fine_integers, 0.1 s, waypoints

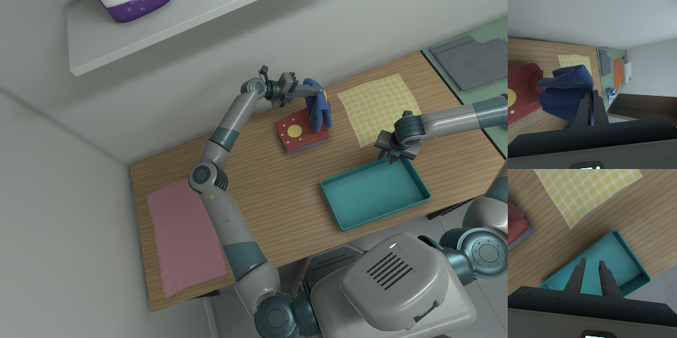R 443 -282 145, 9 0 -100, -71 -70 -6, 32. L 738 -124 295, -1 -85 -52, -1 -52 85, 6. Base. Camera 119 125 1207, 41 6 -91, -30 -93 -20
44317,-28219,14512,-28626,12000,-1259,3175,73787,-12408,29522,21229,-133,-41,616,0,0,0

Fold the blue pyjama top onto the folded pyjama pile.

44638,-28531,14312,-28617,12015,-1202,3175,74107,-12720,29122,21316,-164,-75,637,0,0,0
